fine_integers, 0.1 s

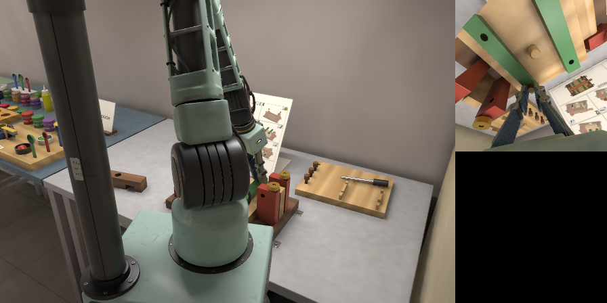R 469 -33 951, 28 -21 -94, 64 77 1, 16. Base. Camera -458 -131 1500, 87 18 -45, 20 -98 0
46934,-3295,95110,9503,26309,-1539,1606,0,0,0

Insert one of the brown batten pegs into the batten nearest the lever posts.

46946,-3298,95109,9505,26309,-1539,2626,0,-1,-1
